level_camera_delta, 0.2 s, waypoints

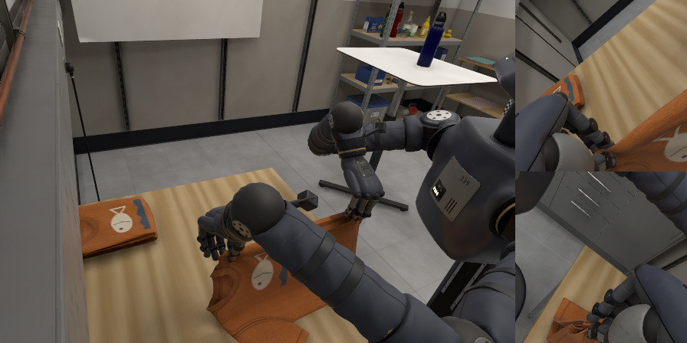R 287 470 569, 0 100 0, 45 0 -89, 0, tips 15 38 125, 22 51 126, 2 49 124, -12 47 121, -27 49 109. L -5 470 421, 0 100 0, 46 0 -89, 0, tips 16 -37 125, 22 -51 126, 5 -51 126, -12 -47 122, -28 -49 110. Base. Camera 637, 6 55 83, 99 -11 0

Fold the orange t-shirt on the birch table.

R500500500500500500501t507546471i496472485m503488493r500500500l500500500 L500500500t506455472i496528485m500514492r500500500l500500500 B500500500
